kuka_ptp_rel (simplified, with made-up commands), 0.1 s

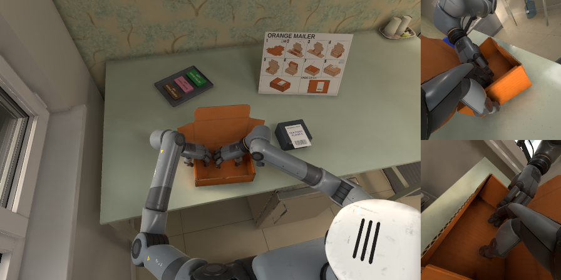R joints 35 23 -43 102 54 -71 -22, 526 46 1019, 5 -1 -100, 20 98 0, 62, tips 17 9 124, 27 86 125, 6 88 124, -16 89 121. L joints 28 37 -16 95 83 -92 -64, 546 172 1037, 2 -8 -100, 11 99 -8, 41, tips 17 -20 123, 26 -78 124, 6 -77 124, -15 -75 121. Torso joints 810. Base. Camera 78 243 1938, 53 -14 -84, -23 -97 2

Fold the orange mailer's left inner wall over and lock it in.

R: GRIP(65.5)
L: PTP_REL {A1 0.40, A2 0.18, A3 -0.67, A4 0.08, A5 -0.82, A6 -0.16, A7 0.41}
L: GRIP(35.4)
L: SET_thumb({thumb_x -1.0, thumb_y -1.5, thumb_z -0.2})
